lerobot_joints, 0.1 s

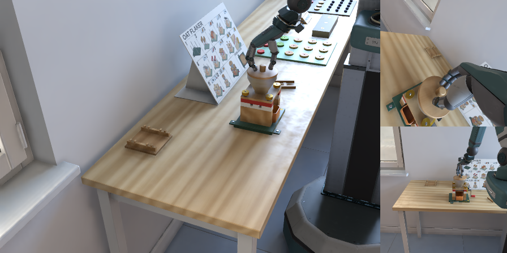R joints 61 21 140 -17 9, 281 -352 212, 7 6 -100, 38 -92 -3, 35, tips 15 22 125, 21 72 125, 4 72 125. Torso joints 756. Base. Camera 1572 51 849, -74 -40 -54, -45 89 -5
{"j1.pos": 60.6, "j2.pos": 20.6, "j3.pos": 140.4, "j4.pos": -16.5, "j5.pos": 8.6, "grip.pos": 37, "thumb_x.pos": 15.0, "thumb_y.pos": 21.6, "thumb_z.pos": 124.7, "index_x.pos": 21.3, "index_y.pos": 71.9, "index_z.pos": 125.4, "middle_x.pos": 3.8, "middle_y.pos": 71.9, "middle_z.pos": 125.0, "t1.pos": 756.4, "forward.pos": 0.0, "left.pos": 0.0, "turn_left.pos": 0.0}

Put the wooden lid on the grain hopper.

{"j1.pos": 60.6, "j2.pos": 15.3, "j3.pos": 140.6, "j4.pos": -11.4, "j5.pos": 8.7, "grip.pos": 76, "thumb_x.pos": 15.0, "thumb_y.pos": 1.9, "thumb_z.pos": 124.7, "index_x.pos": 21.3, "index_y.pos": 91.6, "index_z.pos": 125.3, "middle_x.pos": 3.8, "middle_y.pos": 91.6, "middle_z.pos": 125.0, "t1.pos": 756.5, "forward.pos": 0.0, "left.pos": 0.0, "turn_left.pos": 0.0}
